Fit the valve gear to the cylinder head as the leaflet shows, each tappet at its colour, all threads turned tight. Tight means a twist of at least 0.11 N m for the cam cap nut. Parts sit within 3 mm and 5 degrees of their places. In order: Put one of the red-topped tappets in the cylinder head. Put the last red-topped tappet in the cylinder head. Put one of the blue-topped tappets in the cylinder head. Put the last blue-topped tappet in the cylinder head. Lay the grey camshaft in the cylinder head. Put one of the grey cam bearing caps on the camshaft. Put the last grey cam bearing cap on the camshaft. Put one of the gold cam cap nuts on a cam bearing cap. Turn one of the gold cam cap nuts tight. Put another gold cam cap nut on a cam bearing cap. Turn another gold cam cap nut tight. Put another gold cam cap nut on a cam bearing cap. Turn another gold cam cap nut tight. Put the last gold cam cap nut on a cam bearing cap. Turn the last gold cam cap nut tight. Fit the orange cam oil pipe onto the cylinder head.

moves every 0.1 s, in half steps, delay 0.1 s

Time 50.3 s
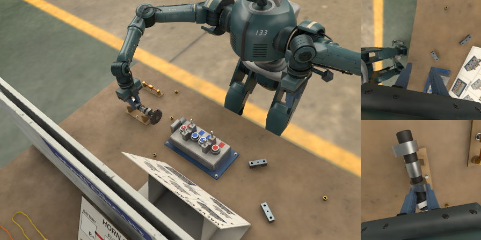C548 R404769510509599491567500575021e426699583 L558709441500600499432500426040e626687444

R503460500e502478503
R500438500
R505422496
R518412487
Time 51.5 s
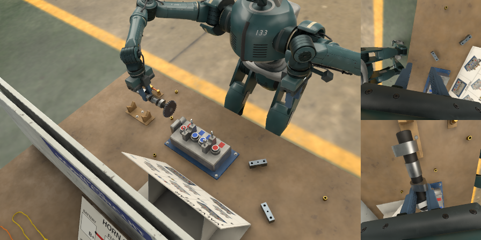C548 R427739491509599492567500574021e430684570 L558709441500600499432500426040e626686444

R578490438
R578490438
R580490437
R580490437497500500500
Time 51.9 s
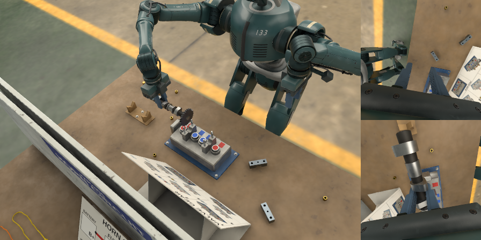C548 R444739478509599492567500574021e435682557 L558709441500600499432500426040e626686444

R580492437e541492430
R578496438e545494430
R578502441e546502434
R571520445e542512439
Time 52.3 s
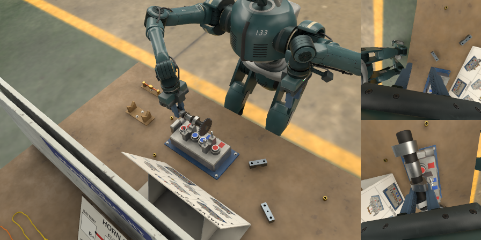C548 R461739464509599492567500574021e444680542 L558709441500600499432500426040e626686444

R562538452
R538554470499500498500
R517556485
R503544498
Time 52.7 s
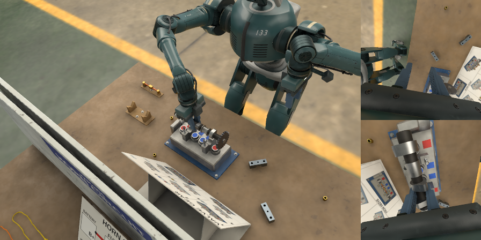C548 R474747453509599492567500574021e452685531 L558709441500600499432500426040e626686444

R498526501
R500510503
hold
hold
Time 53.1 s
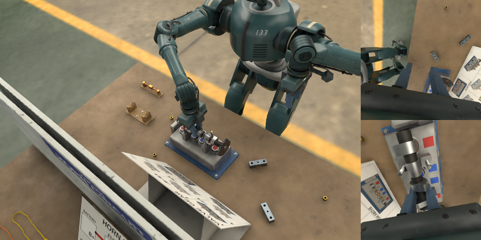C548 R474756453509599492567500574021e452689529 L558709441500600499432500426040e626687444

R500490500
hold
R503496500
R503502500500502500500
R503506500501502502500
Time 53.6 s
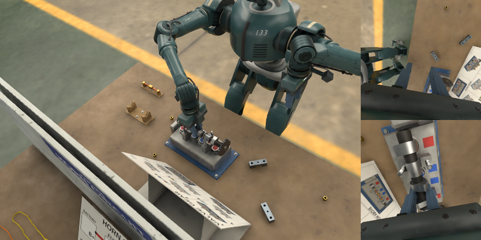C548 R474756453508599492567500574021e452689529 L558709441500600499432500426040e626687444

R503504500
R501504502
R500504503
R500504500
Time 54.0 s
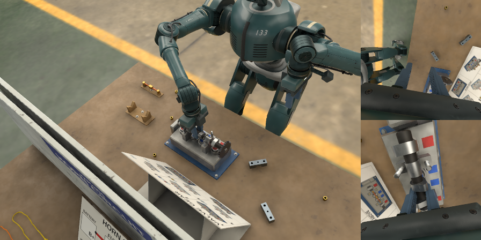C548 R474759453507600493568500574021e453690528 L558709441500600499432500426040e626687444

R502504499
R502502499
R501502502
R501504502
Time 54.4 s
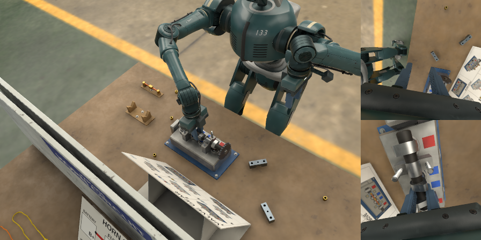C548 R474761453507599493568500574021e452691528 L558709441500600499432500426040e626687444

R500506500
hold
R500500500
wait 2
R500494500499500498500
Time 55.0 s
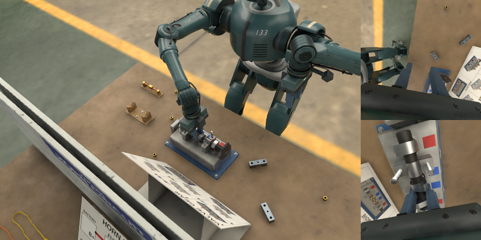C548 R474762453508599492567500574021e452692528 L558709441500600499432500426040e626687444

hold
hold
hold
R500492500
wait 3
R500500500500500500520
hold
hold
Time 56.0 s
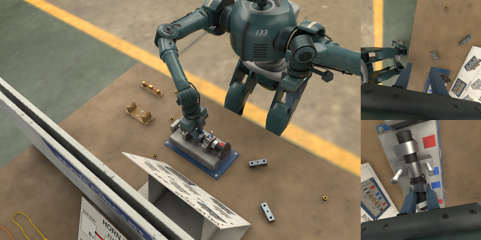C548 R474762453508599492567500574024e452692528 L558709441500600499432500426040e626687444

hold
R501502502
R501492502501500502500 L497506492
R501478502 L493516480
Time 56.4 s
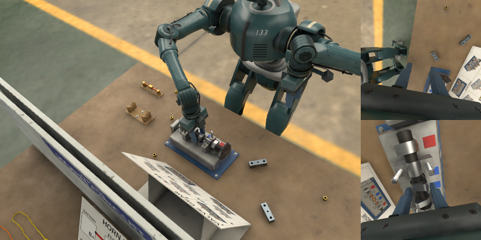C548 R474762453508599492567500574041e452692528 L558709441500600499432500426040e626687444

R499452508501502502500 L486532463500506500500
R493426520 L478546447500514500500
R483418542501500502500 L472556434500518500500
R474424563 L468562426498518501500
